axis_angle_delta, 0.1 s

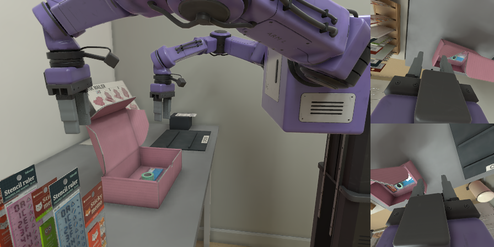R 482 -163 166, 4 3 -100, -35 -94 -4, 45. L 573 241 233, -1 -9 -100, 9 -99 9, 45. Base. Camera 267 735 358, 14 -96 -23, -99 -14 -1

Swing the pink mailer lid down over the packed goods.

right position: 5.4 -0.5 1.6; rotation: -0.12 0.82 -0.56 13.6
left position: 3.6 0.3 -3.7; rotation: 0.41 0.53 0.74 19.5
